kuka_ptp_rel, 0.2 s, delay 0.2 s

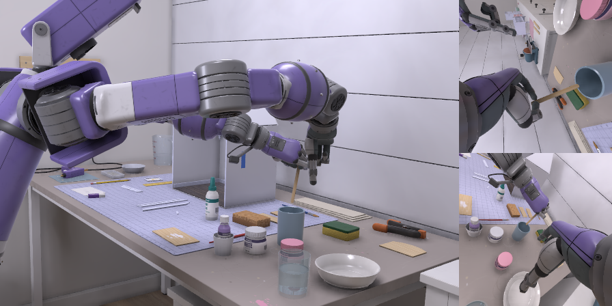R joints -39 125 63 69 129 -57 -43, 617 -326 242, 0 0 -100, 71 70 0, 72, tips 15 -12 123, 15 106 124, 6 44 74, -10 40 66. L joints 119 -6 -104 47 46 -25 -10, 756 -146 220, 84 17 -51, -19 98 0, 0, tips 18 -35 106, 19 -55 108, 7 -44 64, -11 -42 57. Torso joints 387. Camera -282 -1177 482, 60 79 -16, 80 -60 3

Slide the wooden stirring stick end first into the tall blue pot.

R: PTP_REL {A1 -0.02, A2 0.02, A3 0.02, A4 -0.09, A5 0.04, A6 -0.04, A7 -0.06}
R: GRIP(71.4)
L: PTP_REL {A1 -5.09, A2 -0.21, A3 6.00, A4 -1.62, A5 -5.30, A6 -0.50, A7 -3.07}
L: GRIP(0.0)
